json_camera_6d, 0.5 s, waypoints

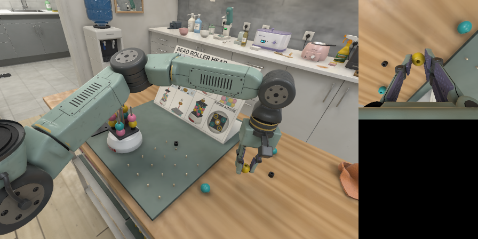R 196 135 522, -6 82 57, -98 -14 11, 26. Base. Camera 470, 6 -82 -57
{"arm": {"position": [0.196, 0.135, 0.522], "rotation": [-0.175, 0.553, -0.814, -0.983, -0.145, 0.112], "gripper": 0.026}, "base": [0.000, 0.000, 0.000]}

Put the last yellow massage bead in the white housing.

{"arm": {"position": [0.035, 0.035, 0.511], "rotation": [-0.008, 0.570, -0.821, -0.998, -0.054, -0.028], "gripper": 0.018}, "base": [0.000, 0.000, 0.000]}
